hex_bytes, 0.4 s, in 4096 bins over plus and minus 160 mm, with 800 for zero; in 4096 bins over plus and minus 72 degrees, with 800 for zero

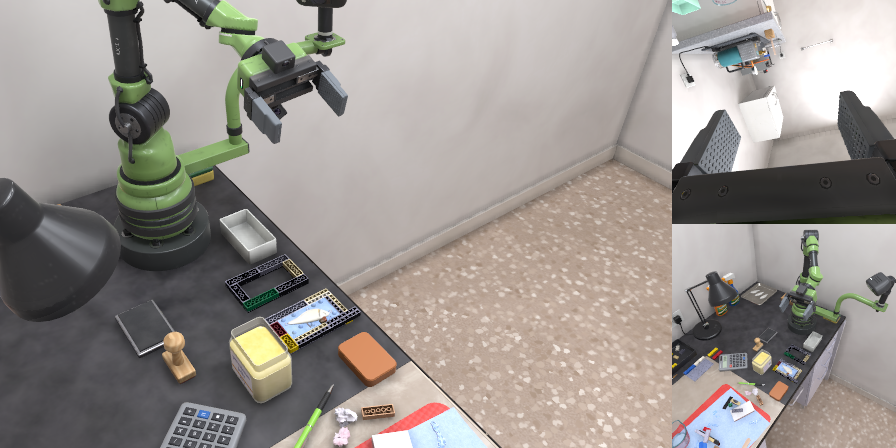R -29 414 734, 58 32 -75, 81 -8 59, 94. Camera 807, 1 63 77, 100 -2 0

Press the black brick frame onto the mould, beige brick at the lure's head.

8D778E84685387088C0DB
